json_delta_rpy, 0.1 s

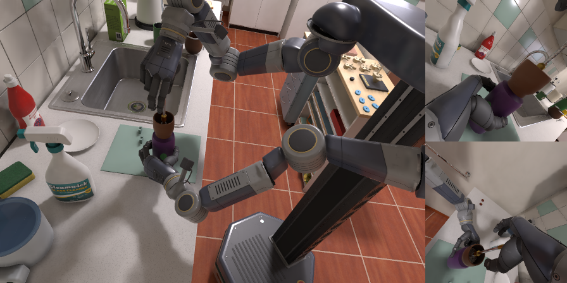R 490 -281 293, 12 -1 -99, 63 78 7, 65, tips 15 7 124, 24 87 126, 7 87 125, -10 40 66, -21 39 59. L 485 -288 93, -49 -84 -24, -86 51 0, 60, tips 15 -8 124, 24 -83 125, 7 -83 125, -10 -43 56, -22 -42 51. Base. Camera 661 214 720, -39 -56 -73, -89 43 14

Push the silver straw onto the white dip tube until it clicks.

{"right": {"position": {"x": 1.4, "y": 2.1, "z": -3.2}, "rotation": {"roll": 1.6, "pitch": 1.3, "yaw": 0.2}}, "left": {"grip": 0.47}}
